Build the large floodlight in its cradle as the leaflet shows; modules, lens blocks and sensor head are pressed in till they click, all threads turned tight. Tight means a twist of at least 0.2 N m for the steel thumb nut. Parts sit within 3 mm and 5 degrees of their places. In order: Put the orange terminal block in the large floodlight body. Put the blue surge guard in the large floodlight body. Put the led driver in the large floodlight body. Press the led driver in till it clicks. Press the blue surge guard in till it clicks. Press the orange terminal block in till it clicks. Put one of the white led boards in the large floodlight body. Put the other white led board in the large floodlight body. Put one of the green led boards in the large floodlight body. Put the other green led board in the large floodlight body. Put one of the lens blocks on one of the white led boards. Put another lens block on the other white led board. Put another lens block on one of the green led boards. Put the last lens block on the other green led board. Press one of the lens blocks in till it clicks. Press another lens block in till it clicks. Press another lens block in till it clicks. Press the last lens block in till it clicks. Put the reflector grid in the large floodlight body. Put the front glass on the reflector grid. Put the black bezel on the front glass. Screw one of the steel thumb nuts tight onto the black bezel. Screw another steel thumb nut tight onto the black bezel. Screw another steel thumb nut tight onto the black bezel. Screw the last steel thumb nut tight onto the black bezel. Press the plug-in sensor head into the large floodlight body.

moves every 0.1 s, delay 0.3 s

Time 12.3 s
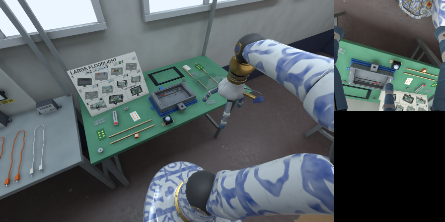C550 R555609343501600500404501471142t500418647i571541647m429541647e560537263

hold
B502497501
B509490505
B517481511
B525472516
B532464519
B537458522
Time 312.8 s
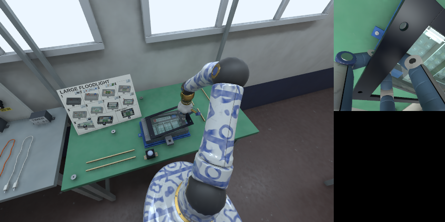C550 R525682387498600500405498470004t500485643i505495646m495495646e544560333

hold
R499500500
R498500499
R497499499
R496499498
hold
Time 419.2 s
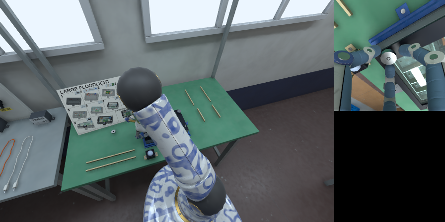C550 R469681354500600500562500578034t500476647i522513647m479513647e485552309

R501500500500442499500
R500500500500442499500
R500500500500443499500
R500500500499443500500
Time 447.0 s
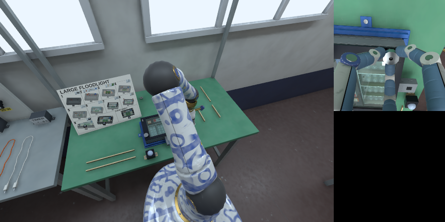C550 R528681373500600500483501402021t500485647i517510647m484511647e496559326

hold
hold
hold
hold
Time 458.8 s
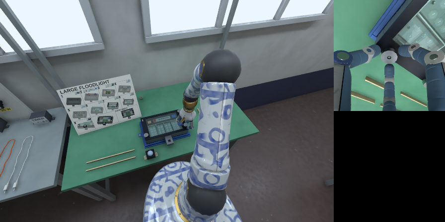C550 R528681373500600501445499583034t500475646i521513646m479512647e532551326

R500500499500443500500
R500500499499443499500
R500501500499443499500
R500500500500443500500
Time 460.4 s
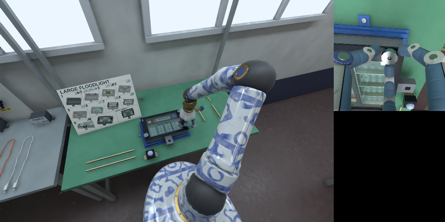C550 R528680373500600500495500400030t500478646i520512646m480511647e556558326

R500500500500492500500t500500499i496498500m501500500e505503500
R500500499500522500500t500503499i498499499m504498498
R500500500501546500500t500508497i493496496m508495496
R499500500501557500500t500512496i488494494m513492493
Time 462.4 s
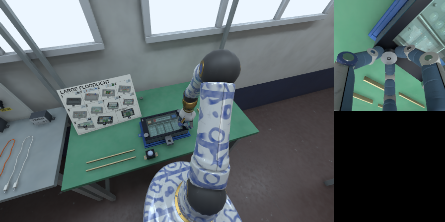C550 R528681373500600500461500592020t500481647i516509646m486509646e532551326

R500498500500558501500
R500498500501558500500i488493493m511488493
R500498500501557500500
R500498500500557501500
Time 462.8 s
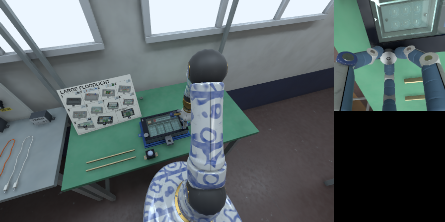C550 R528681373500600500546500589020t500481647i514510646m485509647e524551326

R500498500500558501500i490492494
R499498501501557500500
R499498501501558500500e482503498
R499498501501557501500
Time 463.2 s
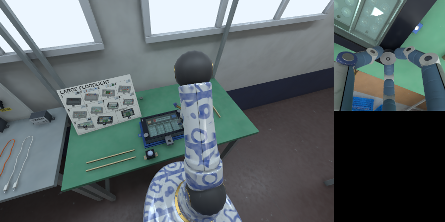C550 R528681373500600500598500522020t500481647i514510645m484508647e516552327

R499498501501558501500
R498498502501558500500i491490494m513488491
R498497502500558500500
R499497502501557501500
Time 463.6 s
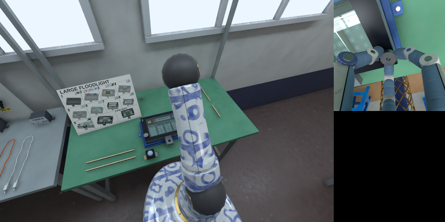C550 R528681372500600500579500439020t500481647i514510646m483509647e508554327

R499498502501553501500
R499498502501533500500
R499497503500512500500
hold
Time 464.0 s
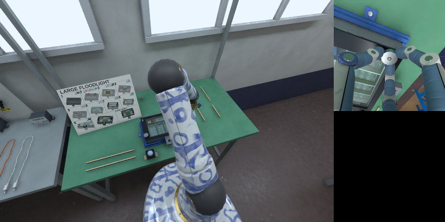C550 R528681372500600500504500400021t500482646i515511646m485510647e499558326

hold
R500500500500500500500
hold
hold
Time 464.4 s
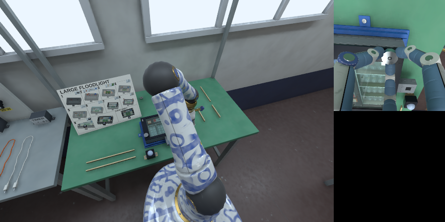C550 R528681372500600500484500401021t500482646i516510646m485510647e496559326

Rt500511495i488491493m510486493
R500500500500500500500
hold
hold
hold
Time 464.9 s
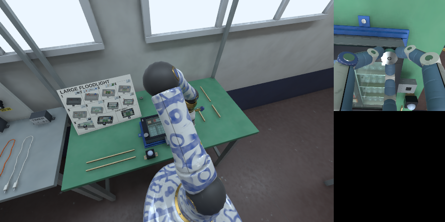C550 R528682372500600500483500401020t500482646i516510646m485510646e496559327

R500499501500502500500t500510495i489491494m511489493
R500498502501520500500t500505498i495496497m505494497
R499497503501533500500t500499500i500499500m500499500
R500497502500505500500i501500500m499500500
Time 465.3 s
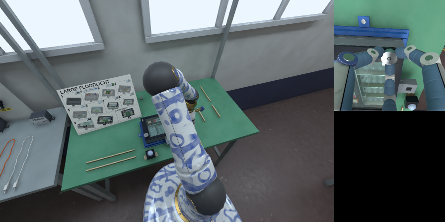C550 R528682372500600500482500402020t500482647i516510646m485510647e496559326

R501499501499465500500t500498500i500500499m498500500
R501500500499445499500t500497500i499500499m498500500
R501500500500442499500t500496500i501500499m497501500
R500500499500442499500t500495500i504501499m495503499
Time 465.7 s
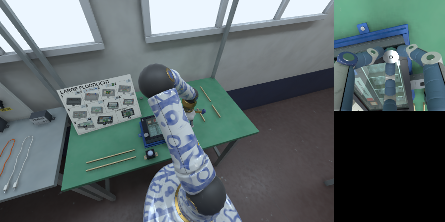C550 R528681373500600501460501408024t500481646i519512647m485511647e494560326

R501500499499443499500i504501500m495503499
R501500500499443499500i502500500m497502499
R500500500499442499500m499500500
R500500500500442499500
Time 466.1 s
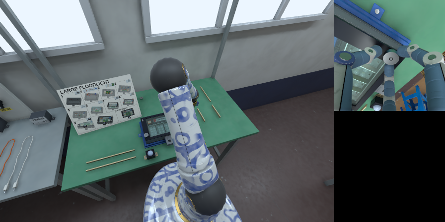C550 R528681373500600501543500410030t500477647i520512646m480512647e502556326

R500500499500443500500m501499500
R501500499499443500500
R501500499499442499500
R500500500499443499500
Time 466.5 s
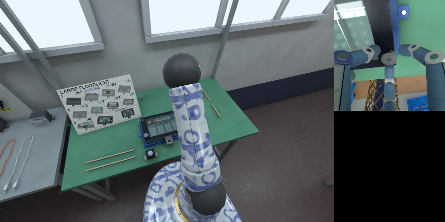C550 R528681373501600500597499475035t500475647i522513646m477513646e510553326

R500500500499443500500
R500500500499442500500
R500500500500443500500
R500500500500443499500
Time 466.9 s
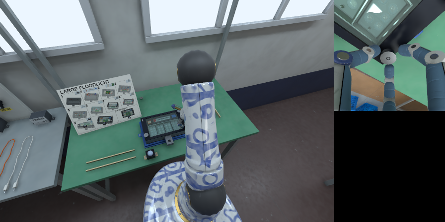C550 R528681373501600500581499558034t500475647i522512646m478513646e518552326

R500500500499443499500
R500500499499443500500
R500500499499442500500
R501500500500443499500
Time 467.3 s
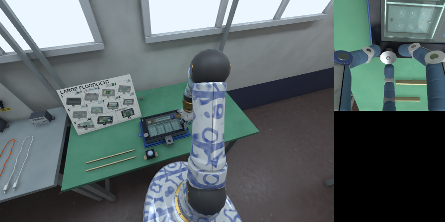C550 R528681373500600501507499600034t500475647i522512646m478513646e527551326

R500500500500443499500
R500500499499443500500
R500500499499443500500
R500500500500443499500
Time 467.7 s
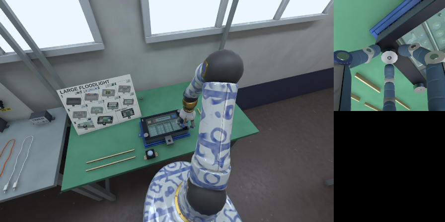C550 R528681373500600501428500569034t500475647i522512646m478513646e535551326

R500500500500442499500
R500500499499443500500
R500500500499443500500
R500501500499442500500
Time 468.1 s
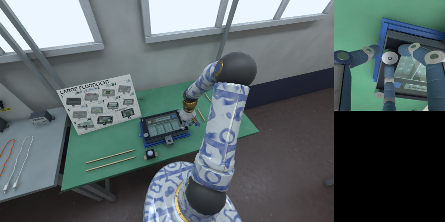C550 R528681373500600501401500490034t500475647i522512646m478513646e543553326

R500501500500442500500
R500500499500442500500
R500500499500443500500
R500501499500443500500
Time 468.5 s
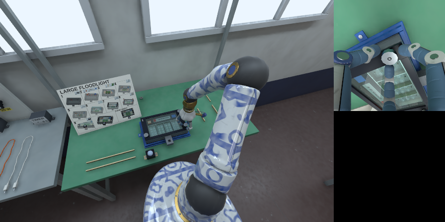C550 R528681373500600500444500417034t500475647i522512646m478513646e552556326

R500500500500447500500
R501500500500467499500
R500501500500488500500
R499500500500498500500
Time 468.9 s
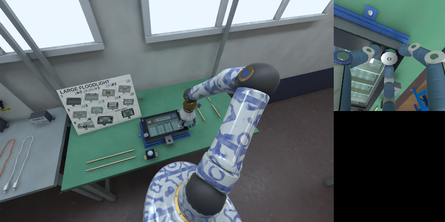C550 R528681373500600500528500404034t500475647i522512646m478511646e561560326

R500500500
Rt500502500i498499500m501499500
R500500500500502500500t500505500i497498500m503498500
R501499501500503500500
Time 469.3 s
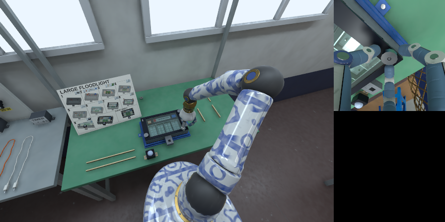C550 R528681373500600501555500417034t500475646i522512646m479512646e563562326

R500499501500505500500t500505500i497498500m503498500
R500500500500511500500t500505500i497498500m504498500
R500500500500528500500t500502500i497498500
R500499500500545500500t500499500i496498500m499500500
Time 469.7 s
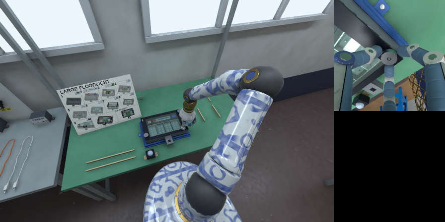C550 R528681373500600500553500415028t500479646i520511646m481511646e563562326

R500499500500553500500t500505498i494498498m505496498e485492500
R500500500501554500500t500515493i484492491m516489491
R500500500501554500500t500523488i476487484m526484483
R500499500500554500500t500524487i474486482m527483481
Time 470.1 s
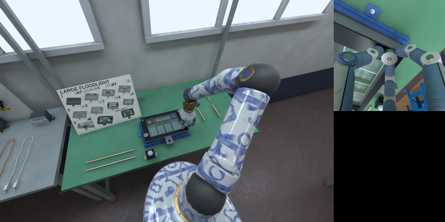C550 R528681373500600500516500401024t500481647i517509647m483511647e559559326

R500499500500554501500t500523487
R500499500501554500500m526485482
R500498500501554500500i474485482
R500498500500554500500
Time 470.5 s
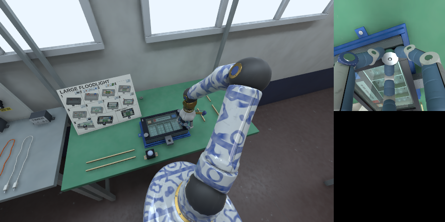C550 R528681373500600500439500421019t500483646i516509646m484509646e552556326

R500498501500553501500
R500498501501554501500
R500498501501554500500
R499498501500554500500
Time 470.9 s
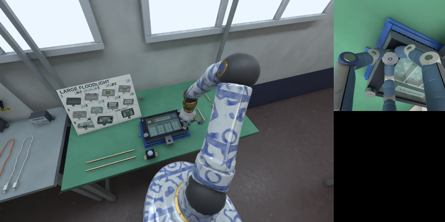C550 R528681373500600500400500491019t500484646i516509646m485509646e543553326

R499498502501554500500i472486481m524484482
R499498502501553500500
R499498502501553501500
R500498502501554501500
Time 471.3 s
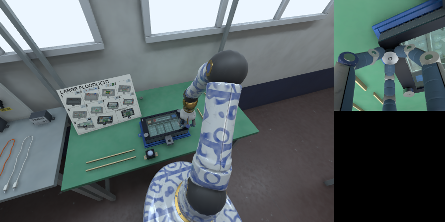C550 R528681373500600500425500567019t500483646i517508646m485509646e536552326

R500498502501554500500
R500497503501554500500
R500497503501553501500
R500498503501553501500t500523487i474487482m526487482
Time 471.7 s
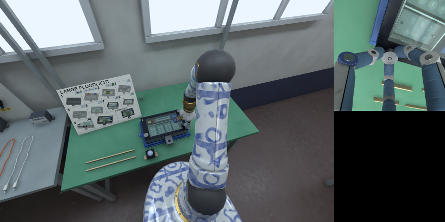C550 R528681372500600500497500600019t500483646i516508646m485508645e528551327

R500497503501554500500
R500497503501554500500
R500497503501554500500
R501497503501554500500
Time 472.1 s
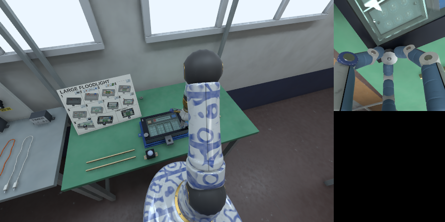C550 R528681372500600500571501570019t500482646i515508646m484507646e521552327

R501497503501553500500
R501497503501554500500i476485482m528487481
R501497502501554500500
R501497502501553500500m526482482
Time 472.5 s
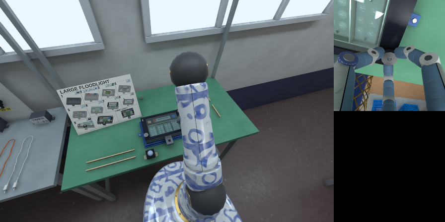C550 R528681372500600499600500496019t500483646i515509645m483508646e512553327

R501497501501554500500i474491483m524477480
R501497500501554501500t500519489i473495484m522473480
R501497500501554501500i471498484m519470480
R501497500500554500500i470500484m517468481
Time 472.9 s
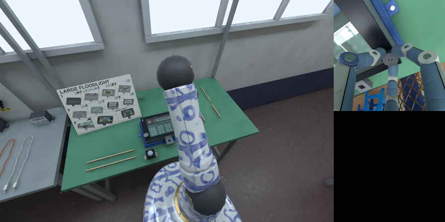C550 R528681373500600500565500424018t500486645i516502644m488517646e504556326

R500497500500554500500i470502484m514466481
R498497500500551501500i474507487m513463480
R499500500500500500500t501518489i476511489m510459480
Rt500519490i478499488m514470485
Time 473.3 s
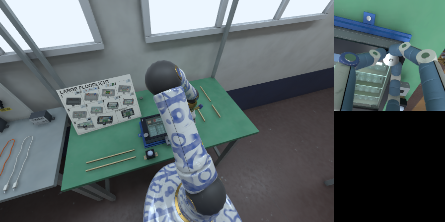C550 R528682373500600500490500401017t500487645i514498643m492520645e496559326

R499498499
hold
Rt500519489i479500488m516470483
hold
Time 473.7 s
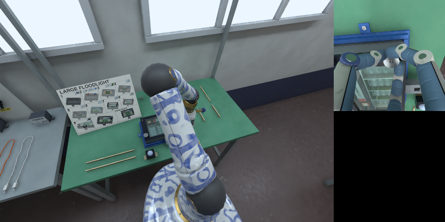C550 R529682373500600501470501405015t500488644i511496641m496523643e494561327

R498499499499502500500
R498499499499507500500
R498499499500510500500
R498499499500512500500
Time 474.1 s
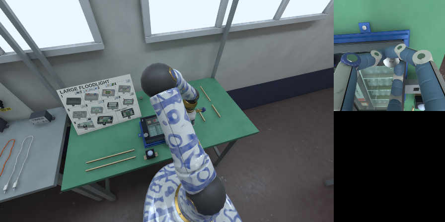C550 R529682373500600501469501405015t500488645i510494641m496523643e494561327

R498499499500512501500
R499499499499512501500
R499498499499509501500
Rt500520488i479501489m512469485
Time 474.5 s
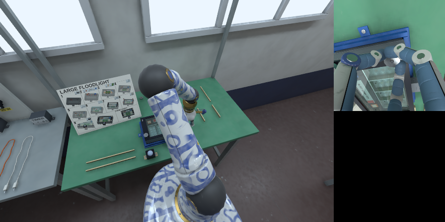C550 R529682373501600501454502411016t500488645i510493641m500523642e492562326

Rm507472488
hold
Ri482500490m507474489
R499500499500500499500t500517490i485502492m505476491
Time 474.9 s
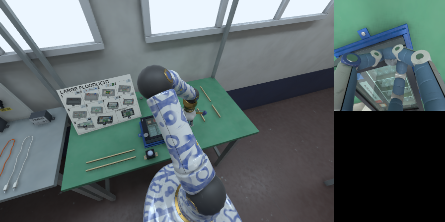C550 R529681373500600501445501417014t500488645i508492639m506521639e492562327

R499500499500501499500t500505497i496508500m494482500
R499500499500502500500t500491501i510516506m480491506
Rt500488502i515519508m474494508
R500501500500487500500t500487501i518523508m469495508
R499503501499467500500t500493501i518524509m469494508
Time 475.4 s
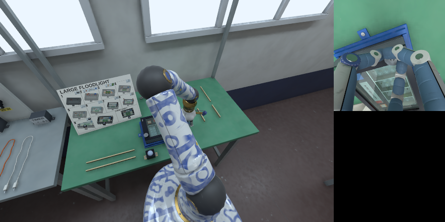C550 R529681373501600501444501417015t500487645i508491639m506520639e491562326

R499503503500454499500t500498500i508514503m469495508
R500503502500450499500i500503500m475495505
R501500499500449499500i496497499m498497500
R500499499500450499500i496496499m508499499
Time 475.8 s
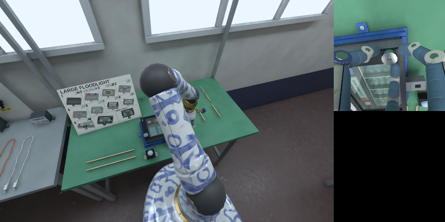C550 R529681373500600500472500404037t500474647i525514647m481516646e494561327

R500499500500463499500m510498499
R501500499499483500500m508501499
Rm508503499
Rm509505499
